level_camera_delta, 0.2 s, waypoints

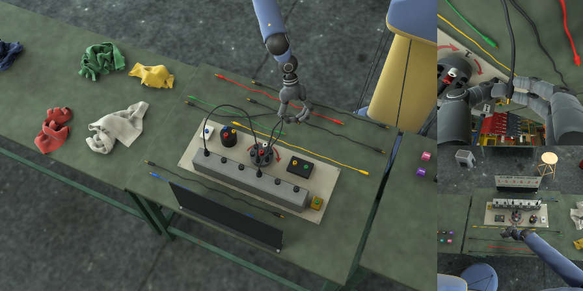R 180 1641 974, 14 86 -49, 96 1 29, 7, tips 0 -15 158, 15 14 160, -15 14 160. Base. Camera 2623, -8 88 47, 100 9 0

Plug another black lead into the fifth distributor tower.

R468493509487528479493t500507497i500492496m500492496 B500500500
